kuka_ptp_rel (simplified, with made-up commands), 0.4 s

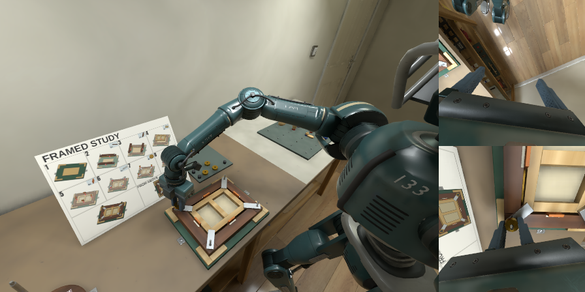R joints 98 18 -125 63 -67 66 162, 579 -154 859, 0 0 -100, -82 57 0, 25. L joints -19 123 29 123 120 -79 44, 349 290 1057, 0 0 -100, 0 100 0, 110. Torso joints 375. Base. Camera 482 296 1432, -6 -82 -57, -100 3 6

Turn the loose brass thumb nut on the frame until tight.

R: PTP_REL {A1 -2.29, A2 1.09, A3 4.91, A4 -0.24, A5 -4.52, A6 2.85, A7 -48.07}
R: GRIP(40.1)
L: PTP_REL {A1 -0.07, A2 0.04, A3 0.02, A4 -0.07, A5 0.01, A6 0.02, A7 -0.04}
